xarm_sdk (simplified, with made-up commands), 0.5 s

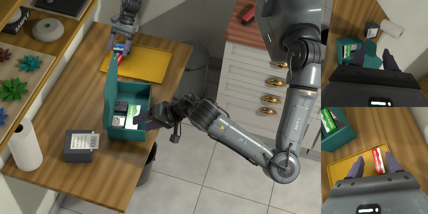R 595 -303 89, 38 53 -76, 81 -58 1, 63. L 551 230 273, 72 -25 -64, 67 0 75, 51. Base. Camera 652 1197 1620, -10 -60 -79, -99 15 1
right.set_servo_cartesian([595.2, -302.6, 88.5, 179.6, -40.7, 54.5])
right.set_gripper_position(569)
left.set_servo_cartesian([550.8, 230.2, 272.7, 130.8, 9.8, 79.0])
left.set_gripper_position(460)
base.move(0.0, 0.0, 0.0)

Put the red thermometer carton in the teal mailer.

right.set_servo_cartesian([598.8, -314.9, 83.6, 179.7, -40.6, 58.7])
left.set_servo_cartesian([550.8, 230.4, 272.8, 130.8, 9.8, 79.0])
base.move(0.0, -0.2, 0.0)
